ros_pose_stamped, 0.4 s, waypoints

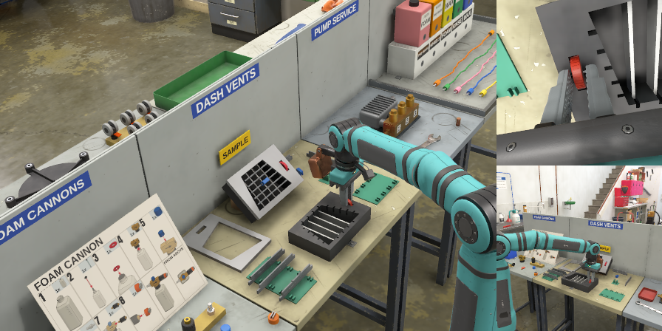R 593 -125 60, 0 0 -100, -24 97 0, 16. Camera -452 914 1234, 68 -46 -58, -60 -79 -8
pose: {position: {x: 0.5932, y: -0.1253, z: 0.0596}, orientation: {x: 0.118, y: -0.993, z: -0.001, w: 0.000}}
gripper: {position: 0.0163}

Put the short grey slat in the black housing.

pose: {position: {x: 0.6391, y: -0.1502, z: 0.0826}, orientation: {x: 0.122, y: -0.992, z: -0.002, w: 0.002}}
